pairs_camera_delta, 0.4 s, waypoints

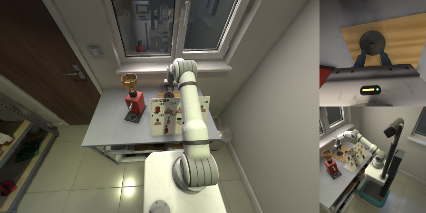R 96 -151 1019, 0 62 78, 100 1 -1, 42. Base. Camera 1600, 0 -62 -79

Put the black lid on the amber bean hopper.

position x=-1 y=+33 z=+45 rotation rx=+0.2 ry=+0.1 rz=+0.0
